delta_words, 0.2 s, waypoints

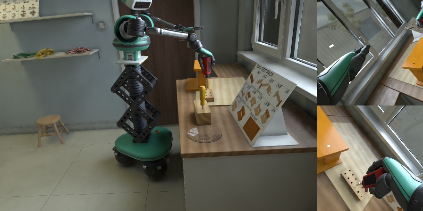R 268 337 1494, -3 100 1, 96 3 26, 32, tips -4 22 121, 22 65 124, 6 74 125, -12 80 122, -27 69 110. L 302 212 2136, 48 78 -41, -52 63 58, 29, tips 55 -104 74, 27 -144 97, 4 -153 102, -18 -145 97, -40 -123 85. Base. Camera 1291, -3 36 93, 100 9 0

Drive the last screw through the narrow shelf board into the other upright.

R right 6 down 1 near 3 tipaway 0 close 15t515547481i498478490m498483495r501492499l500500500 L right 0t500500500i500500500m500500500r500500501l500501501 B500500500
